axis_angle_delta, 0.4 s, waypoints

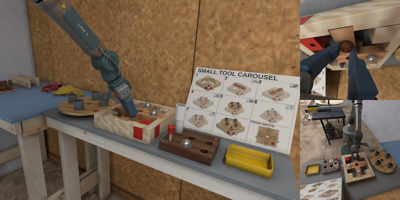R 685 -52 905, 48 -5 -87, 33 93 13, 27. Camera 102 -562 1182, 79 55 -28, 58 -82 4

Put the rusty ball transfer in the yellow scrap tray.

position: 0.2 -1.1 3.6; rotation: 0.66 -0.71 0.25 0.4; gripper: 0.0
